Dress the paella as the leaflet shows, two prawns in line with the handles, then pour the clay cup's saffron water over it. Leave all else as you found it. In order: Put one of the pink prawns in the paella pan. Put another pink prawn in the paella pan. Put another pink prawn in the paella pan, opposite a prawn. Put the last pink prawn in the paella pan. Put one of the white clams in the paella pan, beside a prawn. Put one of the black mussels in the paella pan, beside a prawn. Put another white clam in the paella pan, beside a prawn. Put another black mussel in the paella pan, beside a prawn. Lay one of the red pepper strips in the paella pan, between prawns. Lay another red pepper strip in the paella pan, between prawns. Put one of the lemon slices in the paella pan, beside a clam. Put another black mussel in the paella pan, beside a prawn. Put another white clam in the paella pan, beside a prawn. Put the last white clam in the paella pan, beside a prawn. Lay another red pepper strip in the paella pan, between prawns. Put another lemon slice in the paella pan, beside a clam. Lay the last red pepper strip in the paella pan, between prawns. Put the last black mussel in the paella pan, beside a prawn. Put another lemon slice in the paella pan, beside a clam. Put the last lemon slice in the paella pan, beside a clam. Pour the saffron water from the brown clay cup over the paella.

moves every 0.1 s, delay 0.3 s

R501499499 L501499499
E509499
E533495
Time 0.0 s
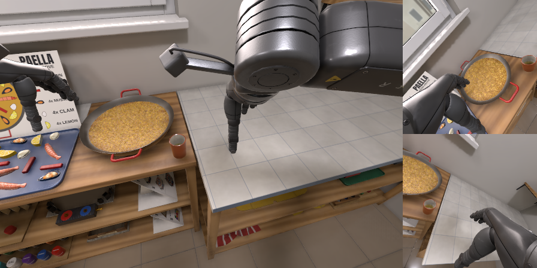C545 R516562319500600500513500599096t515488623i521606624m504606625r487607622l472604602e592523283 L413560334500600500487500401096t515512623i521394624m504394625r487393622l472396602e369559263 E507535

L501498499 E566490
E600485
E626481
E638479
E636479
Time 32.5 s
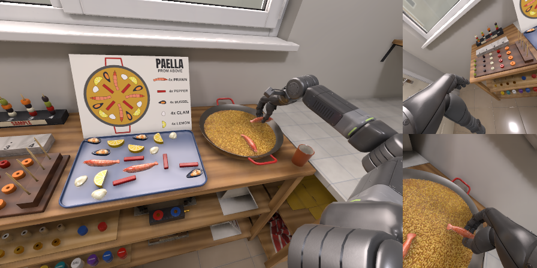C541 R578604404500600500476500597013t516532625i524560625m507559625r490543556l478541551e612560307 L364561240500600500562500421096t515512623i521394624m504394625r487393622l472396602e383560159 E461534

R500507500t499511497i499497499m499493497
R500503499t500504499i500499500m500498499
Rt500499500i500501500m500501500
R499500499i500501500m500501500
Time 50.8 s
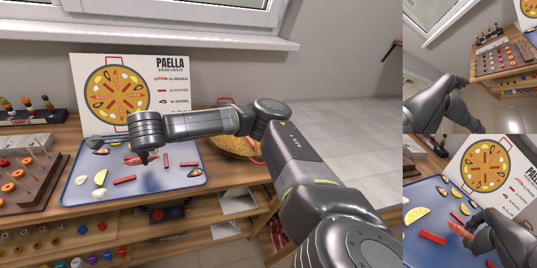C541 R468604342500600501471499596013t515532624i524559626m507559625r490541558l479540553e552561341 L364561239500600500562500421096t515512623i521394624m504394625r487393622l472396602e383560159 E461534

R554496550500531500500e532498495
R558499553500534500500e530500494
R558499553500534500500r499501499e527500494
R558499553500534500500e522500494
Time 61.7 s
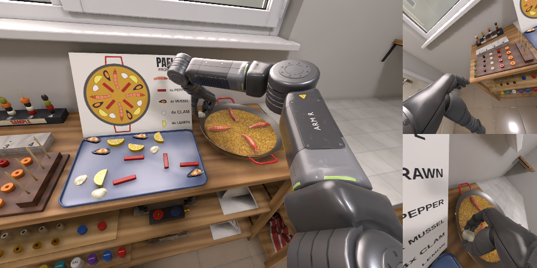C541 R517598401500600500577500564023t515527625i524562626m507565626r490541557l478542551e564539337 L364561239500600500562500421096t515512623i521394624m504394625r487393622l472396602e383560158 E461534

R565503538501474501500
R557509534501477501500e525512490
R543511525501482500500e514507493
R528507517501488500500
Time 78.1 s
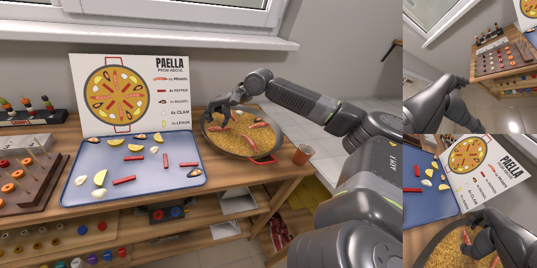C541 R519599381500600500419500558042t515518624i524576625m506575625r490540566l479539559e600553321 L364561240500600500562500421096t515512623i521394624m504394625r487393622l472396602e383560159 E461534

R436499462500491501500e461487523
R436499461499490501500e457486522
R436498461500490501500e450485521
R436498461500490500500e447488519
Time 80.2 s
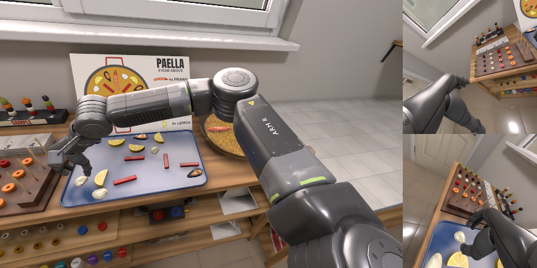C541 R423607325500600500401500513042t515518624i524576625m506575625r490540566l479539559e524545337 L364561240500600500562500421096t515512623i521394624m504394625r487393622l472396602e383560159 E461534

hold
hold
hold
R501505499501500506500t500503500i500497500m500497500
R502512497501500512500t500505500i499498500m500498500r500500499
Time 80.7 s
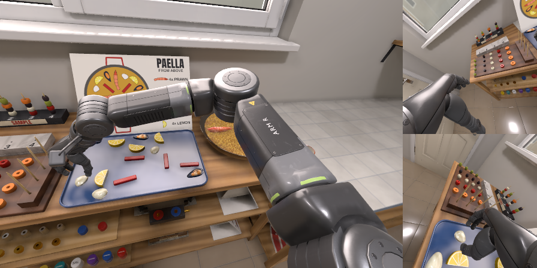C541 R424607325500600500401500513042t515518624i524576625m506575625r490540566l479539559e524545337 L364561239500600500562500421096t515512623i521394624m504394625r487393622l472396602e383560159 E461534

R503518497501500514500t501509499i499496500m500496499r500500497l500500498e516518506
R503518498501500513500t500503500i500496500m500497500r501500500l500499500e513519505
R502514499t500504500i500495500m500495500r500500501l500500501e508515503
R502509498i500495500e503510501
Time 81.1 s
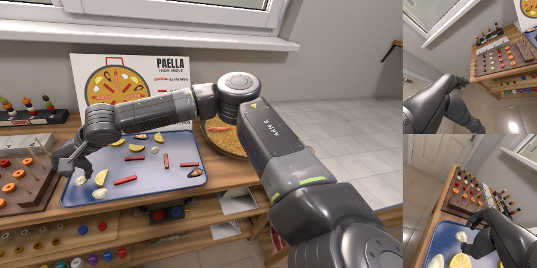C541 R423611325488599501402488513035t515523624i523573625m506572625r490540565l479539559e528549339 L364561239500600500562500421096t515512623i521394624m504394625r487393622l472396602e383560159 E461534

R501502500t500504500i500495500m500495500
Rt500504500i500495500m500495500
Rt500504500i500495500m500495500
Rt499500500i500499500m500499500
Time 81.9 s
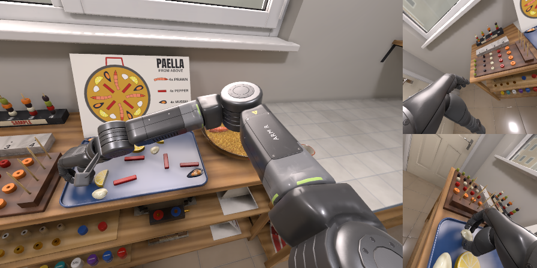C541 R423615324482598502403482513022t515528625i524565626m506565625r490540566l478539560e530553340 L364561240500600500562500421096t515512623i521394624m504394625r487393622l472396602e383560159 E461534

Rr500500497
R501494499r500500497l500500498
R501487499r500500497l500500498
R504475501
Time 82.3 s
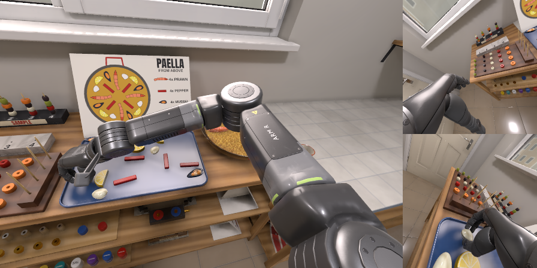C541 R423615324482598502403482513021t515529624i524565625m506565625r490540562l479540556e530553340 L364561240500600500562500421096t515512623i521394624m504394625r487393622l472396602e383560159 E461534

R509464503r500501497l500501498
R520461508500500497500
R532468513499499492500e524472500
R546480520499499489500r500501498l500501498e533477500
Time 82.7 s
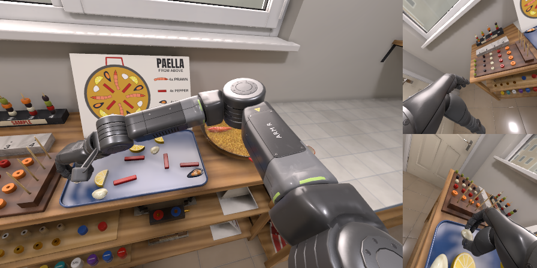C541 R425607325482598502403481513021t515529624i524565626m506565625r490540559l478540554e533549340 L364561239500600500562500421096t515512623i521394624m504394625r487393622l472396602e384560159 E461534

R558491526498500488500
R567497529499500490500
R572499531499500493500r500502499
R573500531e568507491
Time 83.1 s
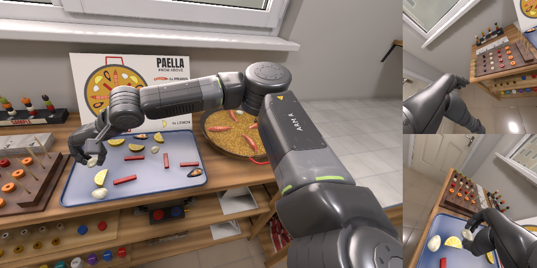C541 R441599332493600501401493512021t515529624i524565626m506565625r490541556l478542551e545541340 L364561240500600500562500421096t515512623i521394624m504394625r487393622l472396602e383560159 E461534

R574500532
R574500531
R573501530
R573501531
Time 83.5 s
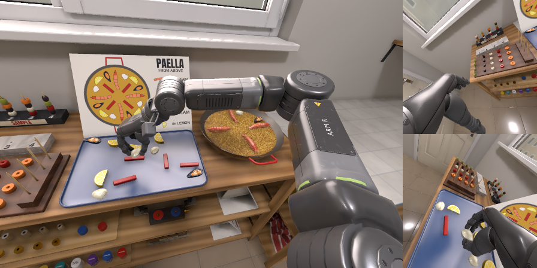C541 R468599343499600500401499513021t515529624i524565626m506565625r490543556l478542551e570544337 L364561240500600500562500421096t515512623i521394624m504394625r487393622l472396602e383560159 E461534

R573500532
R572500531
R573500530
R572499530500499499500
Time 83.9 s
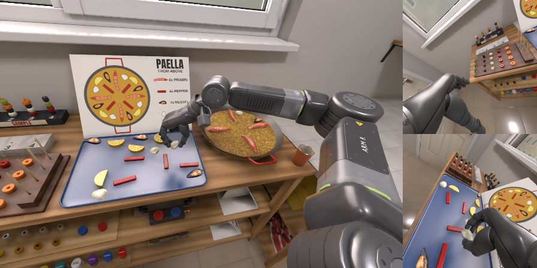C541 R495599355499600500401499513021t515529624i524565626m506565625r490543556l478542551e593551327 L364561240500600500562500421096t515512623i521394624m504394625r487393622l472396602e383561159 E461534

R573499531
R572499531
R572500531
R571500531e509506489
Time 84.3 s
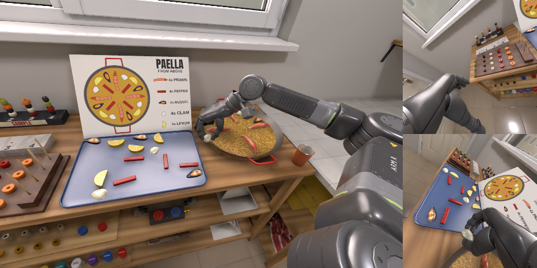C541 R523599367499600500401499512021t515529624i524565626m506565625r490543556l478542551e605555316 L364561240500600500562500421096t515512623i521394624m504394625r487393622l472396602e383561159 E461534

R571500531e505505494
R572500531
R571499531
R565503528
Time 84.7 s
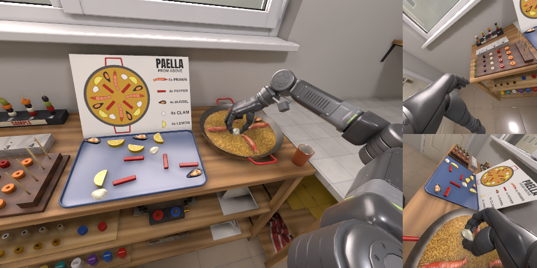C541 R551599378499600500401499512021t515529624i524565626m506565625r490543556l478542551e610556310 L364560239500600500562500421096t515512623i521394624m504394625r487393622l472396602e383560159 E461534

R557507525
R543509519e486495516
R529507513e488495514
R516503507e492496509
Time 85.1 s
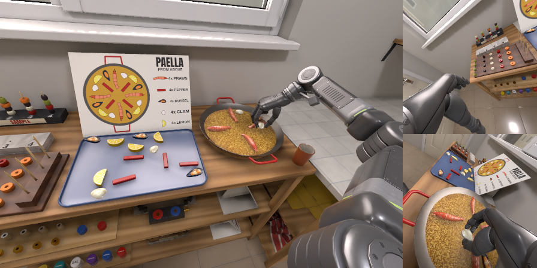C541 R577600389498600500401498512021t515529624i524565626m506565625r490543556l478542551e607555314 L364560239500600500562500421096t515512623i521394624m504394625r487393622l472396602e382560159 E461534

Re496499505
hold
hold
hold
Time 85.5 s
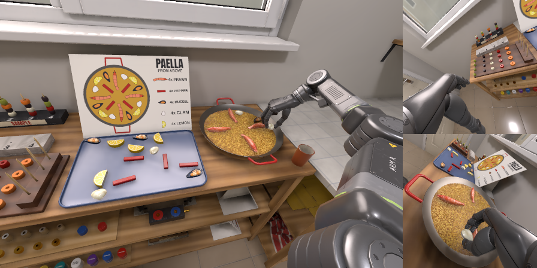C541 R585603393499600500401499512021t515529624i524565626m506565625r490543556l478542551e603555318 L364561240500600500562500421096t515512623i521394624m504394625r487393622l472396602e382560159 E461534

hold
hold
R499498499
R498498499
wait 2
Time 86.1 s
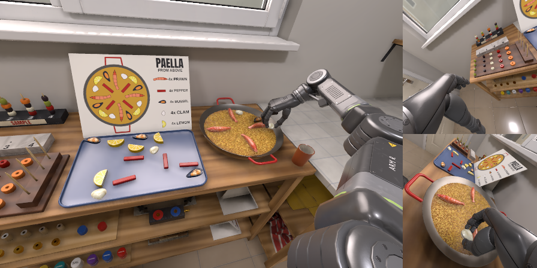C541 R585603393500600500401500512021t515529624i524565626m506565625r490543556l478542551e603555318 L364561239500600500562500421096t515512623i521394624m504394625r487393622l472396602e383560159 E461534

hold
R500504499
R501510498
R501515498
R500515498
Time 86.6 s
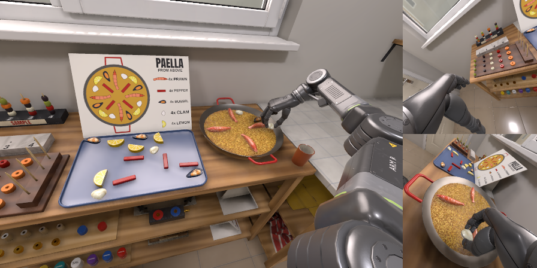C541 R585603393500600500401500512021t515529624i524565626m506565625r490543556l478542551e603555318 L364561239500600500562500421096t515512623i521394624m504394625r487393622l472396602e383560159 E461534

R499511499
R500507499t501506499i500496499
R500503499t500502500i500499500m500499500
R500501499t500499500i500501500m500501500
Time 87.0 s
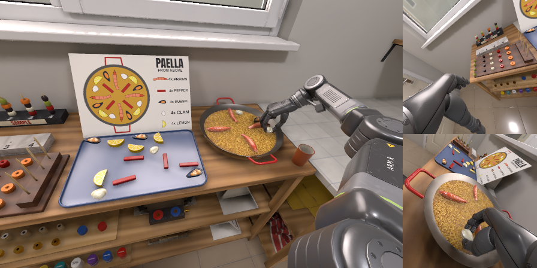C541 R585609392500600500401500512021t515529624i524565626m506565625r490543556l478542551e604556317 L364561239500600500562500421096t515512623i521394624m504394625r487393622l472396602e382560159 E461534

Ri500502500m500502500
Rt500499500i500502500m500503500
Rt500498500i500503500m500503500
Rt500494500i500505500m500505500r500499501l500499501
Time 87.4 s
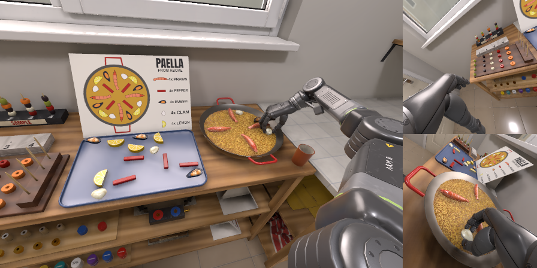C541 R585610392500600500401500512024t515527625i524566626m506566625r490543556l478542551e604556318 L364561240500600500562500421096t515512623i521394624m504394625r487393622l472396602e383560159 E461534

Rt500492500i500507500m500507500r500499502
Rt500494500m500505500r500498506l501498505
Rr500499504l501499503
Rr500499506l501499505
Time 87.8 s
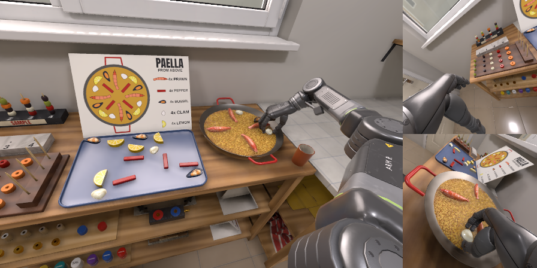C541 R585610392500600500401500512035t515522625i524572626m506572625r490542557l478541552e604556317 L364561239500600500562500421096t515512623i521394624m504394625r487393622l472396602e383560159 E461534

R499495500r500499505l500499504
R499488500l500499504
R498478498500499499500l500500502
R496470496500496499500
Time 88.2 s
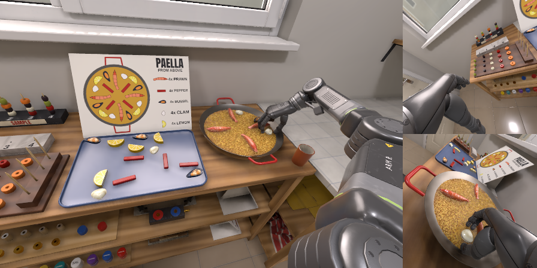C541 R585610392500600500401500512040t515519625i524574626m506574625r491540564l479539557e604556317 L364561239500600500562500421096t515512623i521394624m504394625r487393622l472396602e383560159 E461534

R488471491500491500500t500502500i500498500m500499500
R479481484500483500500
R468491476500474500500i500499500
R459496469500466500500
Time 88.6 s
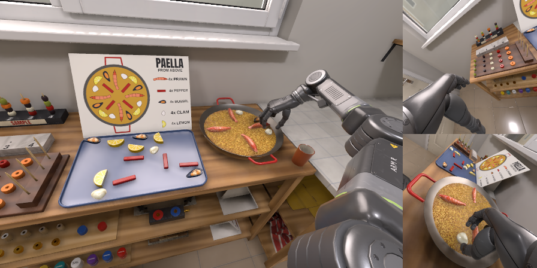C541 R583600391500600500400500507040t515519625i524574626m506574625r490540565l479539559e604555317 L364561239500600500562500421096t515512623i521394624m504394625r487393622l472396602e382560159 E461534

R452498464499461500500
R448499462499459500500e493496508
R447499461499458500500e489494511
R447499461499457501500e486493513
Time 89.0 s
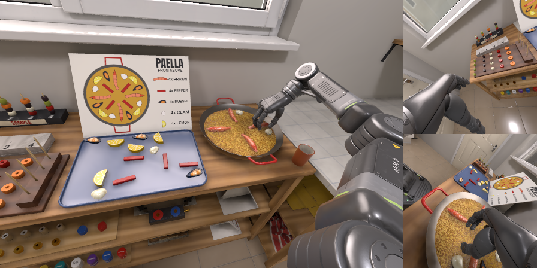C541 R571598382500600501404500473037t515521625i524573626m506573625r490540565l479539559e604555317 L364561239500600500562500421096t515512623i521394624m504394625r487393622l472396602e382560159 E461534

R447499461499457500500e481493516
R447499461499457500500e477493517
R448499461499458500500e472491520
R448499461499458501500e468491521
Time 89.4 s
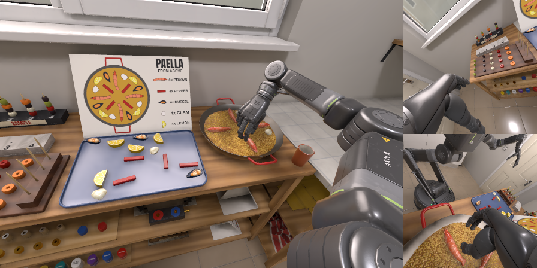C541 R549598366500600501438501421037t515521625i524573626m506573625r490540565l479539559e598552322 L364561239500600500562500421096t515512623i521394624m504394625r487393622l472396602e383560159 E461534

R449501461499458501500e462490522
R449504462499458500500
R452512464499461500500
R458523468500466500500
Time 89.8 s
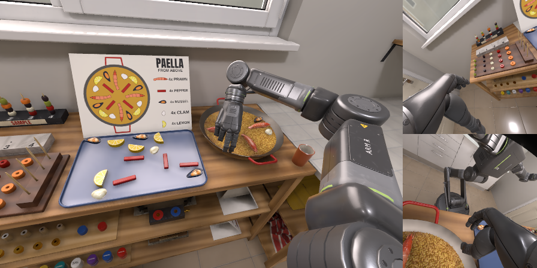C541 R529598352500600500490500400037t515521625i524573626m506573625r490540565l479539559e587549330 L364561239500600500562500421096t515512623i521394624m504394625r487393622l472396602e383560159 E461534

R469523476500474501500
R480516484500482501500
R490506491499490501500e486499504
R496501495e492497502
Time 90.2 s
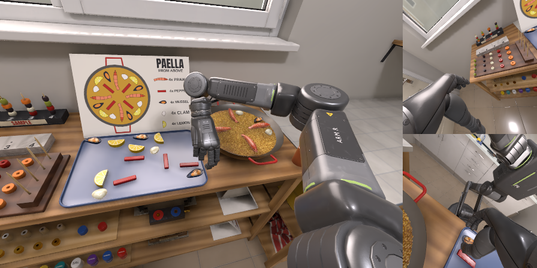C541 R512606340501600500536500407037t515521625i524573626m506573625r490540565l479539559e571549337 L364561240500600500562499421096t515512623i521394624m504394625r487393622l472396602e383560159 E461534

hold
hold
hold
hold
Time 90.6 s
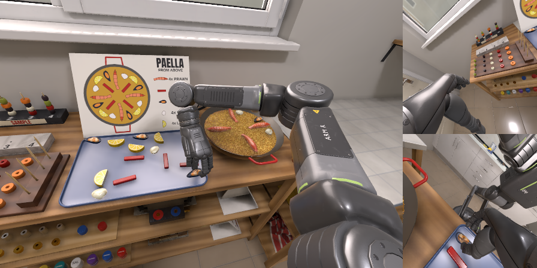C541 R509607337500600500545499411037t515521625i524573626m506573625r490540565l479539559e567548338 L364561239500600500562500421096t515512623i521394624m504394625r487393622l472396602e383560159 E461534

hold
R502499500
R502500501
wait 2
R501499499
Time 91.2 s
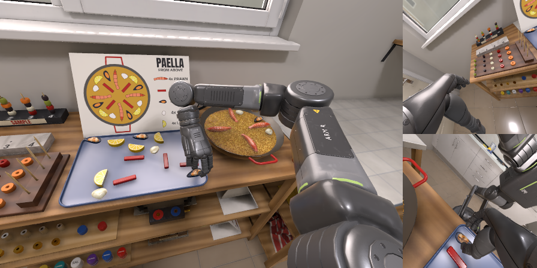C541 R510607337500600499544500410037t515521625i524573626m506573625r490540565l479539559e567548338 L364561239500600500562500421096t515512623i521394624m504394625r487393622l472396602e383560159 E461534

hold
R501500500t500503500i500497500m500497500
R501505501501502500500t500504499m500498499
R501511501501503500500t500502500m500498500
R501516501501503500500
R501518500t500501500i500496499m500498500
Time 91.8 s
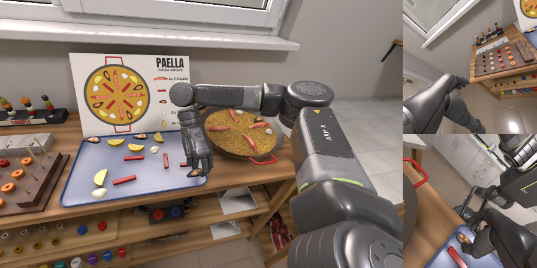C541 R510608338500600500544500410033t515523624i524571626m506571625r490540565l479539559e567549338 L364561239500600500562500421096t515512623i521394624m504394625r487393622l472396602e383560159 E461534

R501514500t500505500i500494500m500495500
R501509499
Rt500504500i500496500m500495500
Rt500499500i500499500m500495500
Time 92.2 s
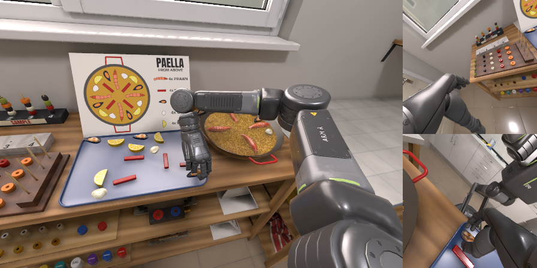C541 R510614338500600501541500409028t515525624i524567625m506568625r490540565l479539559e567551338 L364561239500600500562500421096t515512623i521394624m504394625r487393622l472396602e383560159 E461534

Rm500495500
Rt500506498i499497499m500499499
Rt501513497i499495498m500499498r500500498l500500498
Rt501516496i499493498m500497498r500500497l501500497
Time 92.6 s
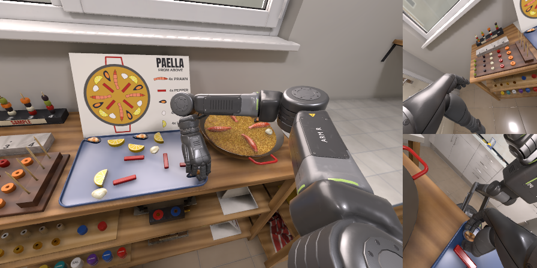C541 R510615338500600501541500409024t515525625i524564626m506563626r490540565l479539559e567552339 L364561239500600500562500421096t515512623i521394624m504394625r487393622l472396602e383560159 E461534

Rt501513497m500495498
Rm500494498r500500497l501501497
Rr500500497
R501495499l500500498
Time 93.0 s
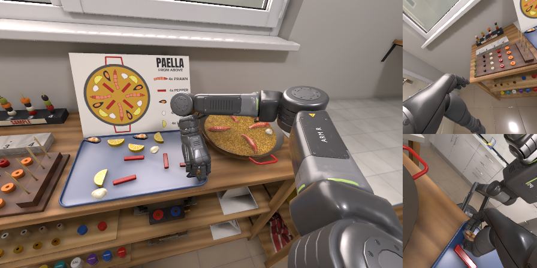C541 R510615338500600501541500409021t515529624i524564625m506565625r491540563l479539557e567552338 L364561239500600500562500421096t515512623i521394624m504394625r487393622l472396602e383560159 E461534

R501487500499500500500r499500497l500500498
R501475501499502500500
R502464502500505500500r500501497l500501498e506485497
R503462504500511500500
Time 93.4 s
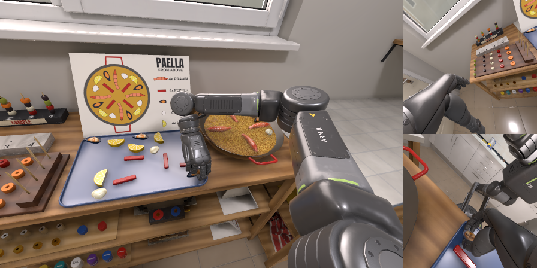C541 R510614338500600500541500409021t515529624i524564625m507565625r490540560l479540554e567551338 L364561239500600500562500421096t515512623i521394624m504394625r487393622l472396602e383560159 E461534

R505467507500518500500
R507479512499527500500r499501499l500501499
R508489516500534500500
R509497518500539500500
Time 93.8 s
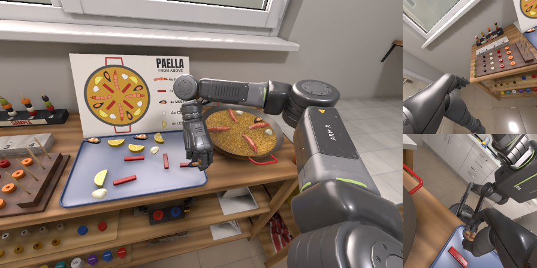C541 R510601340500600500529500404021t515529624i524564625m507565625r490541557l479541552e570547337 L364561240500600500562500421096t515512623i521394624m504394625r487393622l472396602e383560159 E461534

R510499518500541500500r500502499e528503489
R510499518500542500500e531503486
R509499518500542500500e530502485
R509499518500542500500
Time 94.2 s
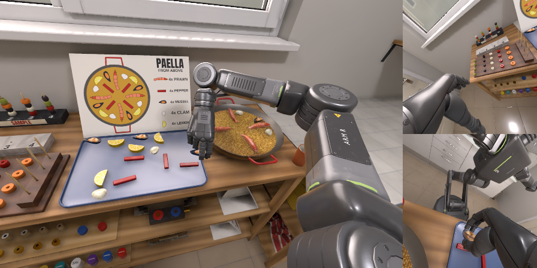C541 R513599346500600499481500402021t515529624i524564625m507565625r490542556l478542551e580548334 L364561240500600500562500421096t515512623i521394624m504394625r487393622l472396602e383560159 E461534

R509499518501542500500
R510499518501542500500
R509499518501542500500
R509499518500542501500
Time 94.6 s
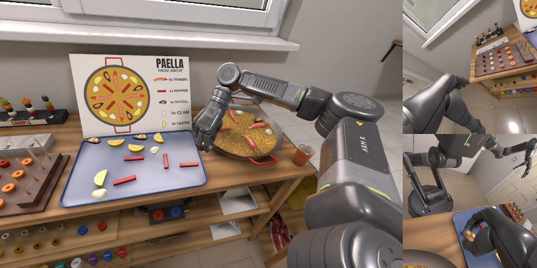C541 R517599354501600499431500428021t515529624i524564625m507564625r490543556l478542551e591550328 L364561240500600500562500421096t515512623i521394624m504394625r487393622l472396602e383561159 E461534

R509499518500542501500
R509499518500542500500
R509500518501542500500
R509502518501542500500
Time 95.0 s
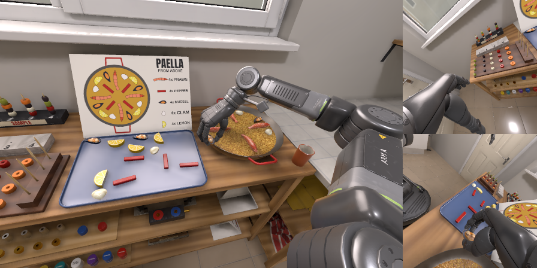C541 R520599361500600499403499476021t515529624i524564625m507564625r490543556l478542551e601553320 L364561240500600500562500421096t515512623i521394624m504394625r487393622l472396602e383561159 E461534

R509505519500542500500
R508506518500542500500
R508506518500542500500
R507505516500539500500
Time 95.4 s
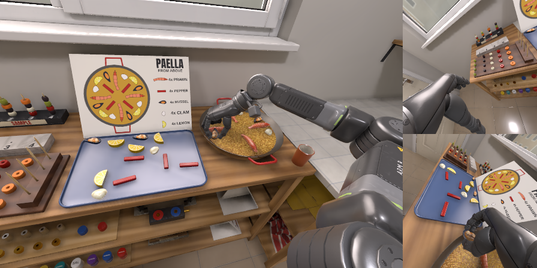C541 R523600368500600499405500531021t515529624i524564625m507564625r490543556l478542551e607555314 L364561240500600500562500421096t515512623i521394624m504394625r487393622l472396602e383561159 E461534

R507503515500535500500
R505502511501527500500
R504500508501518500500
R502500504500510499500
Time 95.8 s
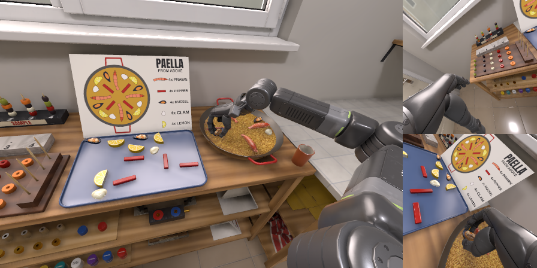C541 R526602375499600499433500574021t515529624i524564625m507564625r490543556l478542551e608556313 L364561240500600500562500421096t515512623i521394624m504394625r487393622l472396602e383561159 E461534

Rt502512497i499493498
hold
R500499500
hold
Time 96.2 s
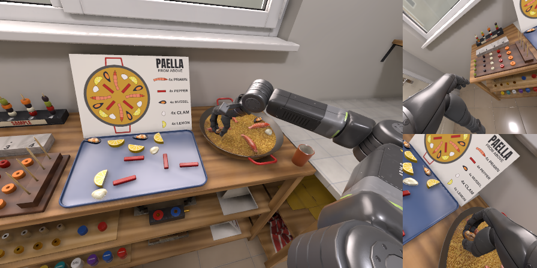C541 R528603377500600500447500585021t515529624i524564625m507564625r490543556l478542551e607556314 L364561240500600500562500421096t515512623i521394624m504394625r487393622l472396602e383561159 E461534

R500500500
R500505499
R499512499501499500500
R499516499
R500517500
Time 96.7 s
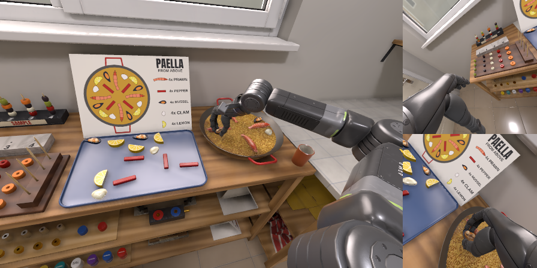C541 R527603377500600500447500585021t515529624i524564625m507564625r490543556l478542551e607556314 L364561240500600500562500421096t515512623i521394624m504394625r487393622l472396602e383561159 E461534

R500513500
R500508499t501509498i499495499m499496499
R500502499t500503500i500498500m500499500
R500501499t500499500i500501500m500501500
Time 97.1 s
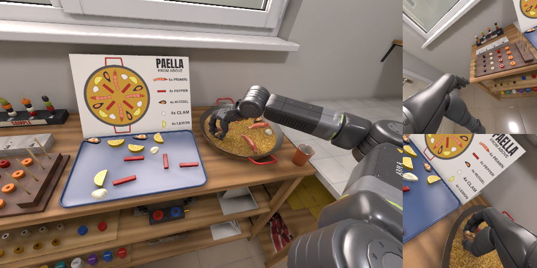C541 R527609377500600500446500584021t515529624i524564625m507564625r490543556l478542551e607556314 L364561240500600500562500421096t515512623i521394624m504394625r487393622l472396602e383561159 E461534

Rt500499500i500501500
Rt500499500i500502500m500502500
Rt500498500i500502500m500503500
Rt500497500i500503500m500503500
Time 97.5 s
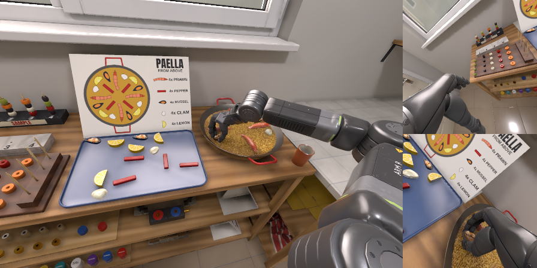C541 R527611377500600500446500584024t515527625i524565626m506566625r490543556l478542551e607556314 L364561240500600500562500421096t515512623i521394624m504394625r487393622l472396602e383561159 E461534

Ri500504500r500499502l500499501
Rm500502500r500496503l500499504
Rr500498506l500499503
hold
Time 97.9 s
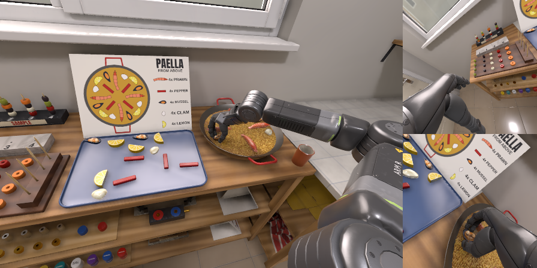C541 R527611377500600500446500584029t515524624i524568626m506569625r490543556l478542551e607556314 L364561240500600500562500421096t515512623i521394624m504394625r487393622l472396602e383560159 E461534

Rl500500502
Rr500500502
hold
Rl501500501
